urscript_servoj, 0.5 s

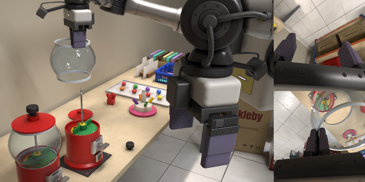R joints 103 37 -84 98 -78 101 48, 524 -169 437, 0 0 -100, 25 -97 0, 5. L joints -22 119 28 114 115 -82 34, 423 398 426, 0 0 -100, 0 100 0, 94. Torso joints 366. Base. Camera 628 731 649, -29 -88 -38, -95 30 4
servoj([1.7969, 0.6492, -1.4747, 1.7024, -1.3572, 1.7713, 0.8336]) # right
rq_move(241) # right
servoj([-0.3912, 2.0689, 0.4861, 1.9817, 2.0102, -1.4330, 0.5963]) # left
rq_move(0) # left
set_torso([0.366])
set_base([0.000, 0.000, 0.0000])

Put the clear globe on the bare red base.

servoj([1.6501, 0.6426, -1.5377, 1.8311, -1.4847, 1.6292, 0.9406]) # right
rq_move(255) # right
set_base([0.000, 0.000, -0.0004])
